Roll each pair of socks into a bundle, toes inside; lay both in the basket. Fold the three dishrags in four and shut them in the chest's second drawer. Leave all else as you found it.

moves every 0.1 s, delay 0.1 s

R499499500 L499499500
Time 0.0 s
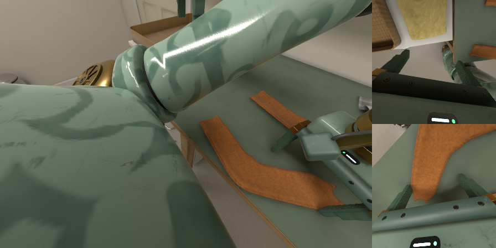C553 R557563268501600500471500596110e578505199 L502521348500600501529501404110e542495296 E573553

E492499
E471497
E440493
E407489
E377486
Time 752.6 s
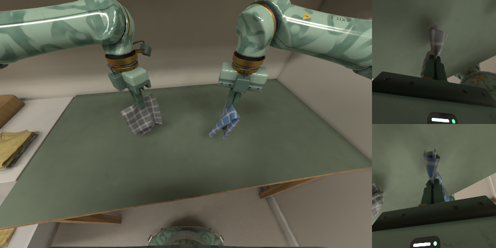C550 R538567329500600500597500474004e601521294 L464566329500600500576500435003e400517293 E500550

hold
hold
hold
hold
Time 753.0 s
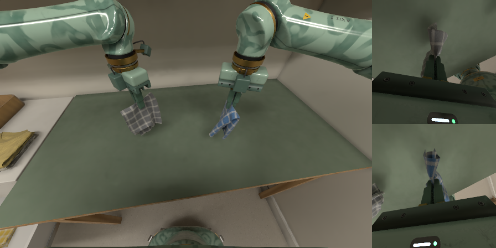C550 R538567329500600500597500474004e601521294 L464566329500600500576500435003e400517293 E500550

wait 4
B499501500
B496504501
B491509502
B486514503
L499499498 B481520503
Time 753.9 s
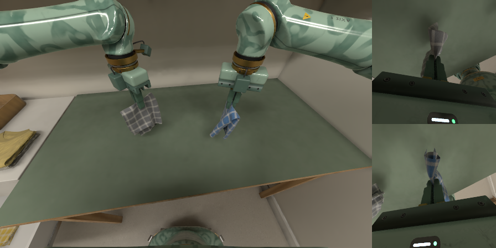C550 R538567328500600500597500474004e600521294 L464566329500600500576500435003e400516293 E500550

B476524504
B471529505
B468533506
B465536506
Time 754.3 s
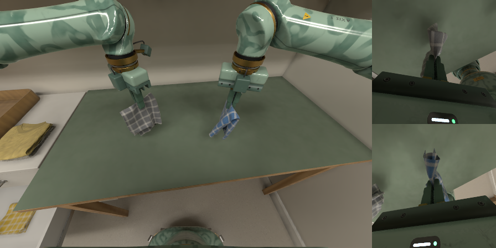C550 R538567328500600500597500474004e600521294 L464566329500600500576500435003e400517293 E500550

R499499499 B462539507
B459540508
B458542508
B458543507
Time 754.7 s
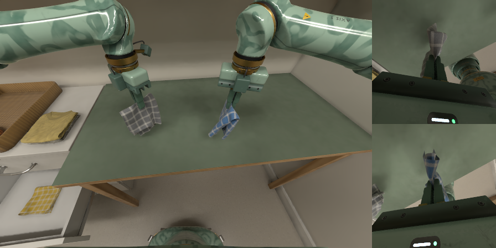C550 R538567328500600500597500474004e601521294 L464566329500600500576500435003e400517293 E500550

B458543507
B458542508
B459541508
B462539507
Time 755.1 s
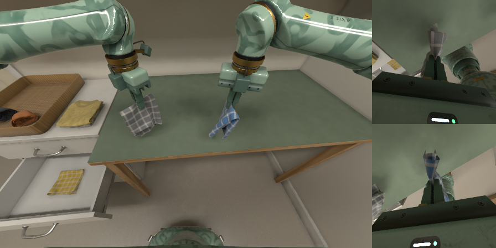C550 R538567328500600500597500474004e601521294 L464566329500600500576500435003e400517293 E500550

B465536506
B469532506
B472528505
B476524504
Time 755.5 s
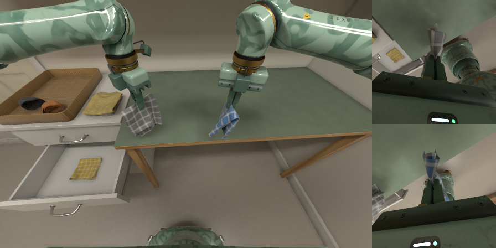C550 R538567329500600500596500474004e601521294 L464566329500600500576500435003e400517293 E500550

B481519503
B486514503
B491509502
hold
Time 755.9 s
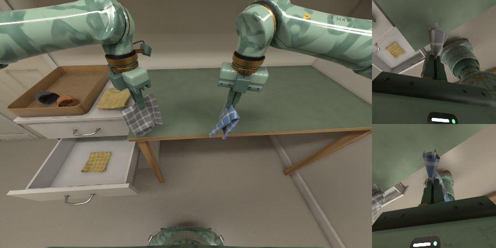C550 R538567329500600500596500474004e601521294 L464566329500600500576500435003e400517294 E500550

B499504500
B499508500
B497515501
B496522502
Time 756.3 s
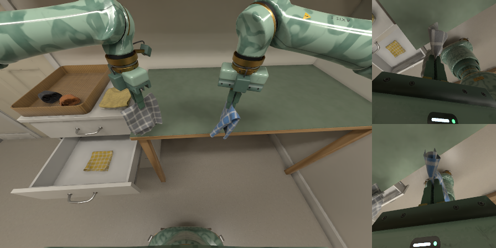C550 R538567328500600500596500474004e600521294 L464566329500600500576500435003e399517293 E500550

B495528502
B494533502
B493538502
B492543502
